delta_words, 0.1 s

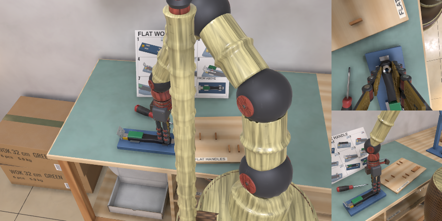R -62 1020 907, 0 100 0, -36 0 -93, 26. Camera 1080, -4 70 72, 100 6 0

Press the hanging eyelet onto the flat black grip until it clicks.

R up 2 open 1
